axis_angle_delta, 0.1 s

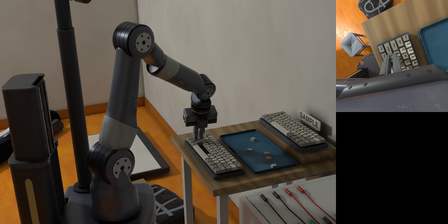R 329 325 51, -8 33 -94, 97 22 -1, 8. Camera 300 -1347 816, -4 93 -37, 100 2 -6

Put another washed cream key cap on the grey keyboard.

position: 2.6 -0.8 1.0; rotation: -0.01 0.00 -1.00 8.5; gripper: 2.0
